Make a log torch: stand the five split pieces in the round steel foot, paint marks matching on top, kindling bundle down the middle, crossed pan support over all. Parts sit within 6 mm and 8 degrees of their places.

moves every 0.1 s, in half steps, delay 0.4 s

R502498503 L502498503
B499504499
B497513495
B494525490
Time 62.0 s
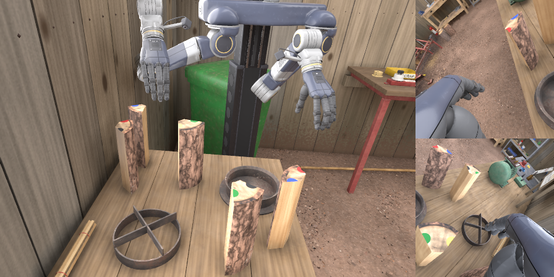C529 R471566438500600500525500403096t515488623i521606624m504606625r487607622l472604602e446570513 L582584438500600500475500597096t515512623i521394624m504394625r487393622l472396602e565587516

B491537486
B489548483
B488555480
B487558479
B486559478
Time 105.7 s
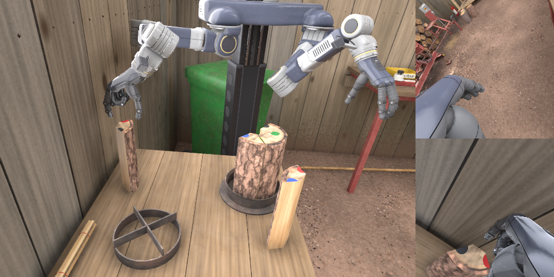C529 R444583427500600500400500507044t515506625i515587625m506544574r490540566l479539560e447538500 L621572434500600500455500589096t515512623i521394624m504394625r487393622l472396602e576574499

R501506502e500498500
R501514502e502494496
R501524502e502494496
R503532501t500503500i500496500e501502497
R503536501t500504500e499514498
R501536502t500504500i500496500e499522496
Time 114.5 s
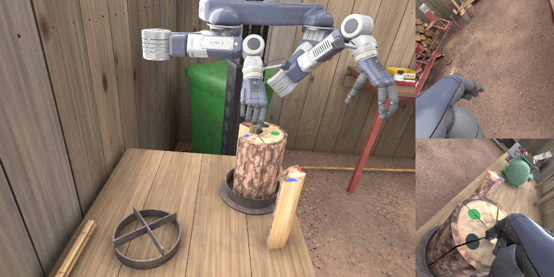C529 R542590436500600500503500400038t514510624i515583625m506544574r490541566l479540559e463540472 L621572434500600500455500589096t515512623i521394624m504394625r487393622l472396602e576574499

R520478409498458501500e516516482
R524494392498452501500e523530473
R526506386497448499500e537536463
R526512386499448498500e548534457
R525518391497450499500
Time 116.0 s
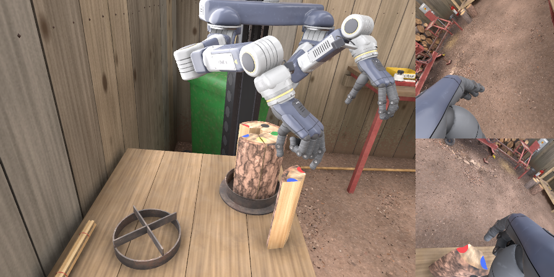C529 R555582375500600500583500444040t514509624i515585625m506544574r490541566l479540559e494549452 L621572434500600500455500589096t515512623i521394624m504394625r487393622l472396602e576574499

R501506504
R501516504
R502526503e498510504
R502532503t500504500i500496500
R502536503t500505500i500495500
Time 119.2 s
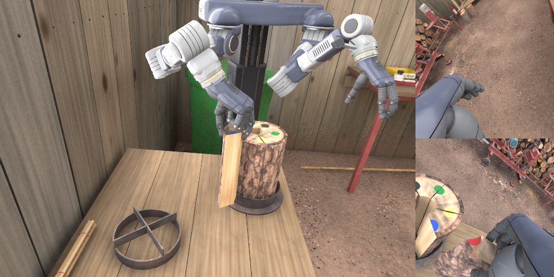C529 R517578400500600499597500477025t514519624i514573625m507545563r490542556l478542551e466554470 L621572434500600500455500589096t515512623i521394624m504394625r487393622l472396602e576574499

R532504565503490501500e487518523
R536502553502492499500e497514509
R533500541e497508507
R522498526500498500500e499504503
R512496514
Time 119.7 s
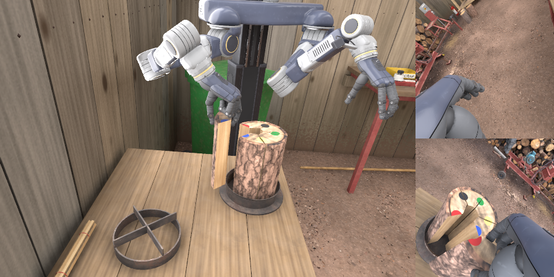C529 R518580420500600500600500492025t514519624i514573625m507545563r490542556l478542551e458559480 L621572434500600500455500589096t515512623i521394624m504394625r487393622l472396602e576574499

R506496505
hold
hold
hold
R503496505
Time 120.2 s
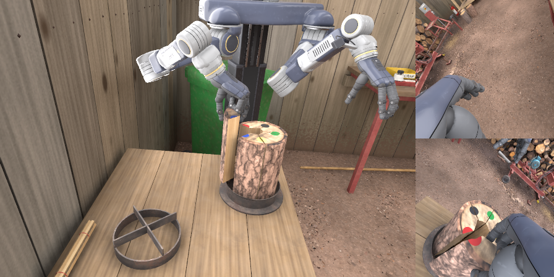C529 R523581426500600500600500494025t514519624i514573625m507545563r490542556l478542551e458561482 L621572434500600500455500589096t515512623i521394624m504394625r487393622l472396602e576574499

R508496504
R514498503
R519500504
R522500504500498500500
R522500504
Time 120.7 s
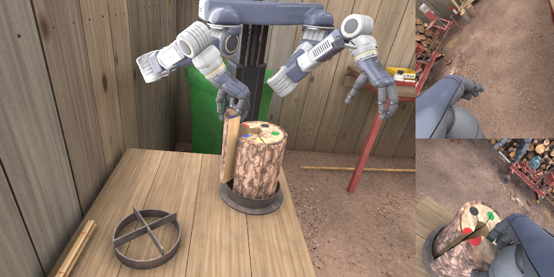C529 R523581426500600500600500494025t514519624i514573625m507545563r490542556l478542551e458561481 L621572434500600500455500589096t515512623i521394624m504394625r487393622l472396602e576574499

R519502504
R518502505
R512502504t501527493r500501500
R507506503
R504512502
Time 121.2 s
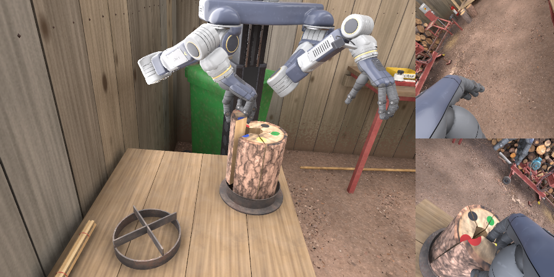C529 R528582426500600500600500495025t514519624i514573625m507545563r490542556l478542551e460562479 L621572434500600500455500589096t515512623i521394624m504394625r487393622l472396602e576574499

R502516503
R501522504499498503500e498506504
R501524504e497510507
R502522503500500500500e501512504
R502520503
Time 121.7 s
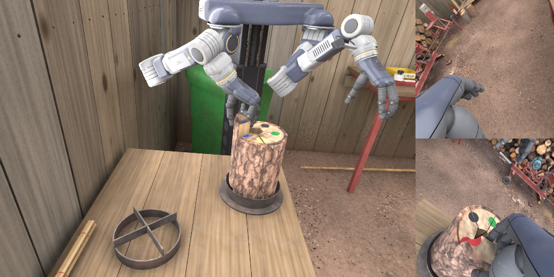C529 R530585426500600500600500495025t513519624i514573625m507545563r490543556l478542551e460564479 L621572434500600500455500589096t515512623i521394624m504394625r487393622l472396602e576574499

R501514502
R501508502
hold
R502498503
hold
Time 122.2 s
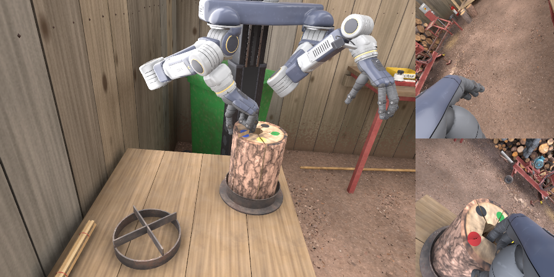C529 R530593426500600500600500496025t513519624i514573625m507545563r490543556l478542551e460567481 L621572434500600500455500589096t515512623i521394624m504394625r487393622l472396602e576574499

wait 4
R501494502
hold
hold
hold
R502504503t501514497i503486497
R502508503t499500500i500499500
